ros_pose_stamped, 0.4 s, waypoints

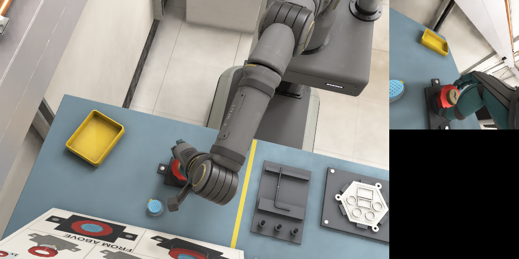R 513 -200 48, 0 0 -100, -80 -61 0, 49, tips 13 9 105, 18 71 106, 3 71 105. Base. Camera 815 -124 929, -41 -8 -91, -24 97 2
pose: {position: {x: 0.5133, y: -0.2001, z: 0.0479}, orientation: {x: -0.896, y: 0.444, z: 0.000, w: 0.002}}
gripper: {position: 0.0490}
thumb: {thumb_x: 0.0134, thumb_y: 0.0093, thumb_z: 0.1047}
index: {index_x: 0.0175, index_y: 0.0710, index_z: 0.1056}
middle: {middle_x: 0.0034, middle_y: 0.0708, middle_z: 0.1050}
base: {forward: 0.0000, left: 0.0000, turn_left: 0.000}

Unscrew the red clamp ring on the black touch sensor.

pose: {position: {x: 0.5132, y: -0.1999, z: 0.0475}, orientation: {x: -0.969, y: 0.245, z: 0.000, w: 0.001}}
gripper: {position: 0.0340}
thumb: {thumb_x: 0.0161, thumb_y: 0.0461, thumb_z: 0.0947}
index: {index_x: 0.0171, index_y: 0.0438, index_z: 0.0995}
middle: {middle_x: 0.0042, middle_y: 0.0564, middle_z: 0.1019}
